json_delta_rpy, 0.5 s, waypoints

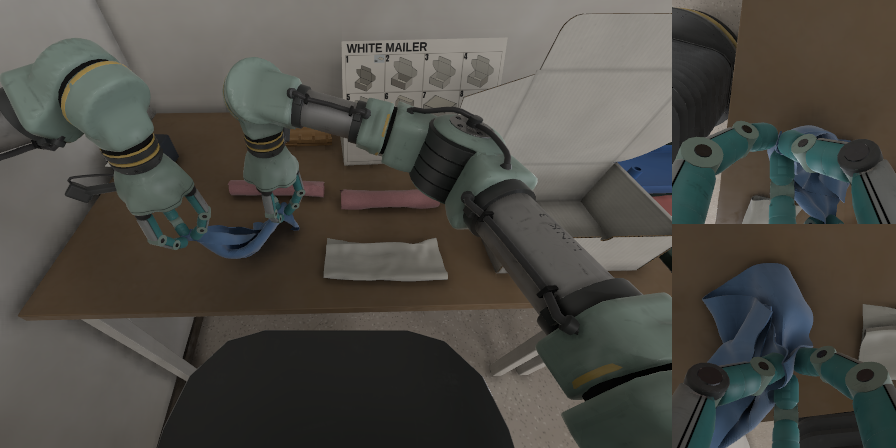R 498 113 102, 0 0 -100, -62 -79 0, 6, tips 0 -6 145, 11 8 147, -11 8 147. L 402 251 150, 0 0 -100, 71 71 0, 5, tips 0 4 144, 11 -7 147, -11 -8 148. Base. Head 0 50. Camera 103 3 534, 64 0 -77, 0 -100 0

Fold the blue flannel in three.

{"right": {"position": {"x": 3.8, "y": -17.0, "z": 56.7}, "rotation": {"roll": 0.6, "pitch": -1.8, "yaw": -12.9}, "grip": 0.00, "thumb": {"thumb_x": 0.0, "thumb_y": 4.2, "thumb_z": -2.3}, "index": {"index_x": -0.9, "index_y": -2.0, "index_z": -0.5}, "middle": {"middle_x": -0.9, "middle_y": -1.3, "middle_z": -0.1}}, "left": {"position": {"x": 28.2, "y": 11.3, "z": 37.7}, "rotation": {"roll": -0.2, "pitch": -1.2, "yaw": -4.2}, "grip": 0.00, "thumb": {"thumb_x": 0.0, "thumb_y": -3.2, "thumb_z": -1.7}, "index": {"index_x": -1.3, "index_y": 1.5, "index_z": -0.8}, "middle": {"middle_x": 1.4, "middle_y": 2.7, "middle_z": -1.0}}}
